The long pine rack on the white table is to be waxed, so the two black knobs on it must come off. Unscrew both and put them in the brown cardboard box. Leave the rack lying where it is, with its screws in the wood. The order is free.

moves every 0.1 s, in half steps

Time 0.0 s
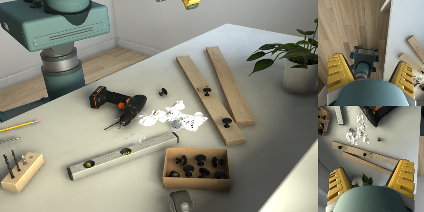C530 R510550464500600500441500581087e456443491 L499542619500600500559500419087e426452619

hold
R501502499500506500500
R503506494500518500500
R508512489500538500500
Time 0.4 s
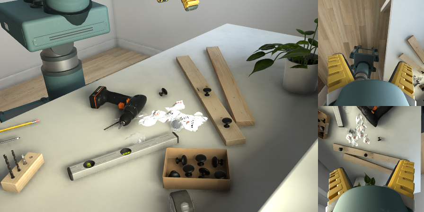C530 R510551463500600500449500586087e457443491 L499542619500600500559500419087e426452619

R514518480500558500500
R518526473500578500500
R521530470500590500474
R522534469500600500500
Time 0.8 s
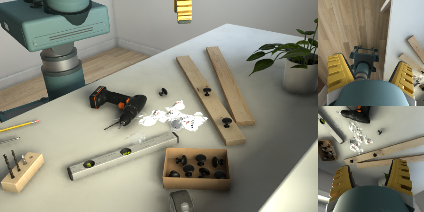C530 R514556458500600500496500600075e463447488 L499542619500600500559500419087e426452619

R522534466500602500500
R521532467500602500500
R521532467500602500500
R522532469499600499500
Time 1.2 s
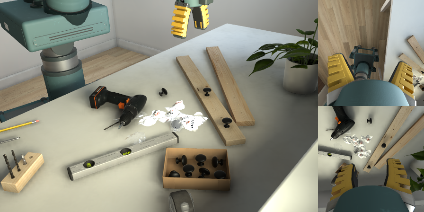C530 R519564450500600501574500568062e472453485 L499542619500600500559500419087e425452619

R522532469499600499500
R521532467500602500500
R521532467500600500500
R524532467500600500500
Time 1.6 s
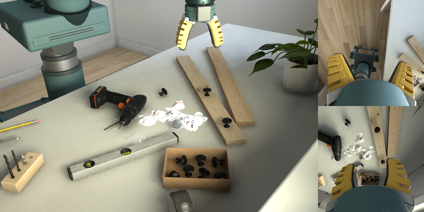C530 R523570444500600500600500508062e481460484 L499542619500600500559500419087e425452619

R522532469500600500500
R521532467500600500500e538540495
R521532467497602500500e537542497
R522532466497602500500
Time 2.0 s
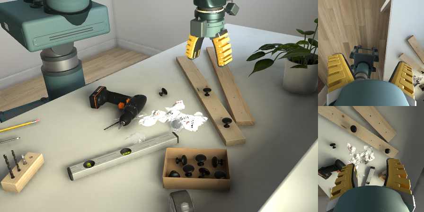C530 R528577437500600500577500437062e490469484 L499542619500600500559500419087e425452619

R522532469500600500500
R522534469500602500500
R522534469499602499500
R522532469499600499500
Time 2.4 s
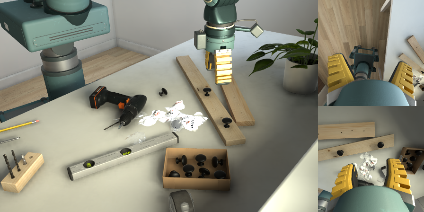C530 R534585429500600500504500400062e499481484 L499542619500600500559500419087e425452619

R521532467500600500500
R521534467500598500500
R520536469499594499500
R517538474499578499500
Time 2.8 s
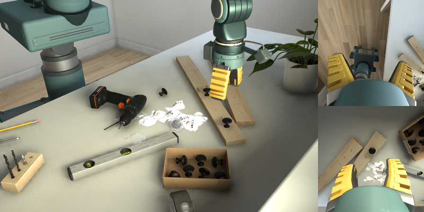C530 R538592423500600500444500417062e505494484 L499542619500600500559500419087e425452619

R513536482500558500500
R507528490500534500500
R503520494500516500500
R500512497
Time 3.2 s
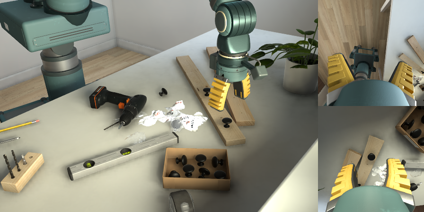C530 R539598420500600500422500437062e507502482 L499542619500600500559500419087e425452619

R500506500
hold
hold
hold
R500512500500500500477
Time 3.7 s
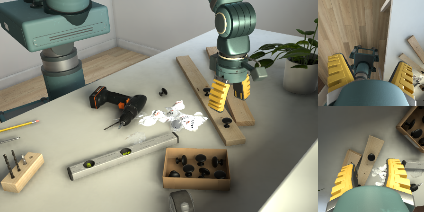C530 R540599420500600500422500437062e507503482 L499542619500600500559500419087e425452619

R499524501
R497540500
R497548500
R497550500
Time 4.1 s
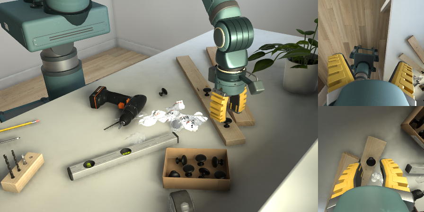C530 R539608420500600500422500437041e508508481 L499542619500600500559500419087e425452619

R500540500499502499500
R500528500
R500514500
R500508500
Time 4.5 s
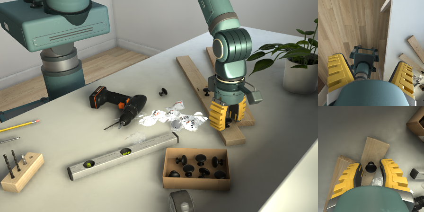C530 R539613421500600500422500438040e508513480 L499542619500600500559500419087e425452619

R500502500
hold
R500498500500500500460
R500500500
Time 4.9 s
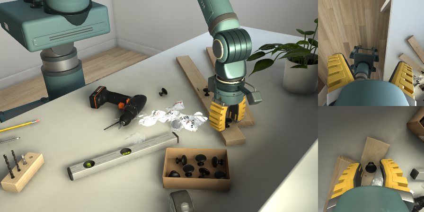C530 R539613421500600500422500438040e508513480 L499542619500600500559500419087e425452619

hold
hold
hold
hold
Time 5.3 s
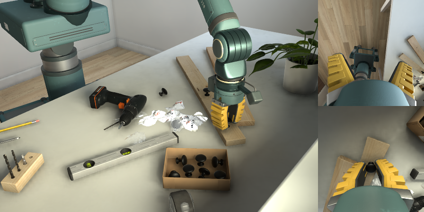C530 R539613421500600500422500438019e508513480 L499542619500600500559500419087e425452619

R500502500500496500500
R500502500500484500500
R500502500500474500500
R500504500500480500500
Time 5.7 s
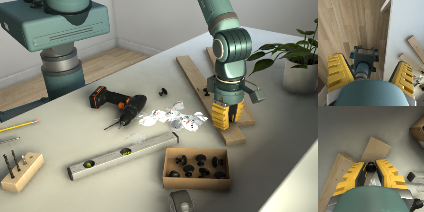C530 R539613421500600500430500429019e508512480 L499542619500600500559500419087e425452619

hold
hold
R500504500500454500500
R500504500500408500500
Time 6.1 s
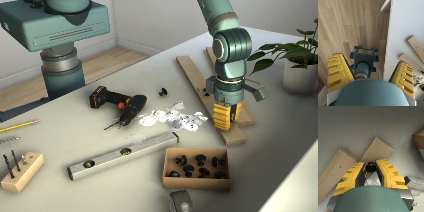C530 R539613421500600500448500415019e507512479 L499542619500600500559500419087e425452619

R500504500500388500500
R500504500500388500500
R500504500500390500500
R500504500500388500500
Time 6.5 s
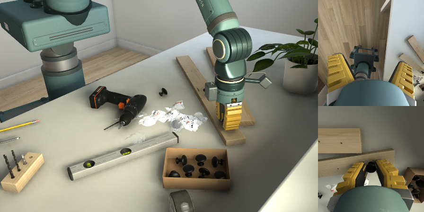C530 R539613421500600500527500404019e505509475 L499542619500600500559500419087e425452619

R500502500500390500500
R500502500500390500500
R500502500500388500500
R500502500500388500500
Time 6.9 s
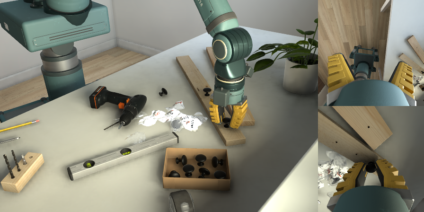C530 R539613421500600500589499455019e501507470 L499542619500600500559500419087e425452619

R500502500500390500500
R500504500501392501500
R500502500500390500500
R500502500500392500500
